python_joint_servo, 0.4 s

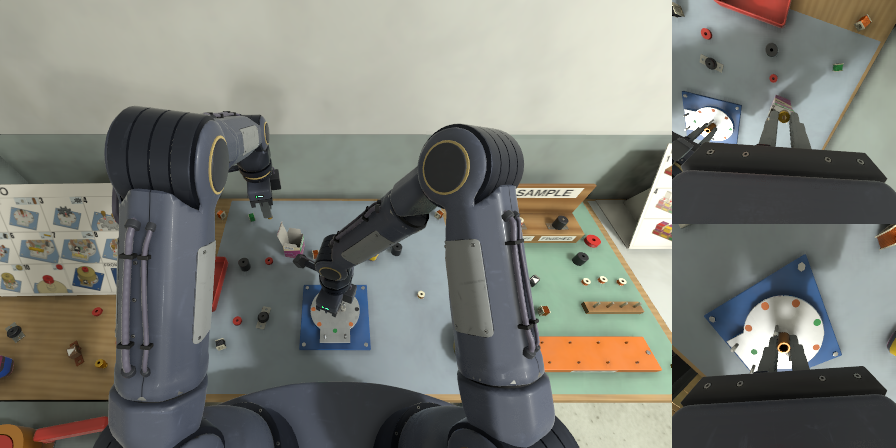R joints -22 60 7 109 -51 31 7, 377 2 842, 0 0 -100, 92 -38 0, 16. L joints -27 51 -35 78 8 58 99, 562 170 988, 0 0 -100, 98 18 0, 16. Torso joints 584. Base. Head 0 52. Camera 49 1 1591, 61 0 -79, 0 -100 0
right.servo_j([-0.391, 1.044, 0.116, 1.895, -0.885, 0.541, 0.119])
right.gripper.move(0.016)
left.servo_j([-0.469, 0.887, -0.616, 1.357, 0.137, 1.017, 1.723])
left.gripper.move(0.016)
torso.move(0.584)
base.move(0.000, 0.000, 0.000)
head.move(0.001, 0.908)

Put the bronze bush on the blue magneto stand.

right.servo_j([-0.387, 1.044, 0.117, 1.893, -0.885, 0.542, 0.115])
right.gripper.move(0.031)
left.servo_j([-0.469, 0.888, -0.616, 1.356, 0.137, 1.018, 1.723])
left.gripper.move(0.008)
